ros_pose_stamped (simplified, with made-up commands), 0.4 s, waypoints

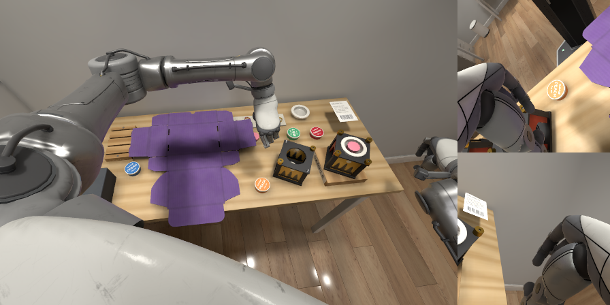R 625 -335 993, 30 -5 -95, 95 0 31, 14, tips 16 29 122, 18 72 124, 7 47 80, -11 43 71. L 560 98 961, 22 -7 -97, 82 55 15, 15, tips 16 -29 122, 18 -73 124, 7 -47 80, -11 -44 71. Base. Head 24 56. Camera 121 28 1510, 51 23 -83, 40 -92 0
right_pose: {position: {x: 0.6248, y: -0.3355, z: 0.9930}, orientation: {x: 0.700, y: 0.697, z: 0.090, w: 0.128}}
right_gripper: {position: 0.0139}
right_thumb: {thumb_x: 0.0162, thumb_y: 0.0294, thumb_z: 0.1223}
right_index: {index_x: 0.0176, index_y: 0.0722, index_z: 0.1238}
right_middle: {middle_x: 0.0068, middle_y: 0.0469, middle_z: 0.0801}
right_ring: {ring_x: -0.0107, ring_y: 0.0434, ring_z: 0.0713}
left_pose: {position: {x: 0.5600, y: 0.0977, z: 0.9613}, orientation: {x: 0.474, y: 0.873, z: 0.021, w: 0.117}}
left_gripper: {position: 0.0149}
left_thumb: {thumb_x: 0.0161, thumb_y: -0.0288, thumb_z: 0.1220}
left_index: {index_x: 0.0176, index_y: -0.0732, index_z: 0.1235}
left_middle: {middle_x: 0.0072, middle_y: -0.0466, middle_z: 0.0799}
left_ring: {ring_x: -0.0110, ring_y: -0.0437, ring_z: 0.0713}
base: {forward: 0.0000, left: 0.0000, turn_left: 0.000}
head: {pan: 0.415, tilt: 0.977}

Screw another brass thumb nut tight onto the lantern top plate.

right_pose: {position: {x: 0.6249, y: -0.3351, z: 0.9931}, orientation: {x: 0.700, y: 0.697, z: 0.090, w: 0.129}}
right_thumb: {thumb_x: 0.0165, thumb_y: 0.0297, thumb_z: 0.1225}
right_index: {index_x: 0.0177, index_y: 0.0723, index_z: 0.1239}
right_middle: {middle_x: 0.0066, middle_y: 0.0471, middle_z: 0.0804}
right_ring: {ring_x: -0.0106, ring_y: 0.0432, ring_z: 0.0710}
left_pose: {position: {x: 0.5585, y: 0.2015, z: 0.9598}, orientation: {x: 0.265, y: 0.949, z: 0.034, w: 0.167}}
left_gripper: {position: 0.0150}
left_thumb: {thumb_x: 0.0161, thumb_y: -0.0289, thumb_z: 0.1220}
left_middle: {middle_x: 0.0071, middle_y: -0.0466, middle_z: 0.0800}
left_ring: {ring_x: -0.0110, ring_y: -0.0437, ring_z: 0.0714}
head: {pan: 0.413, tilt: 0.977}
